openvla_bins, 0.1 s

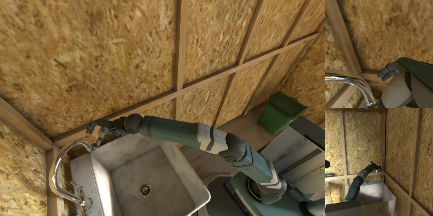R -306 134 656, -65 73 20, -52 -63 58, 79, tips 15 0 125, 21 94 125, 4 94 125. Camera 1704, -3 -67 -74

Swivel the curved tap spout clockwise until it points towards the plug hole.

128 128 128 127 127 128 211 128 128 128 128 128 128 128 128 128
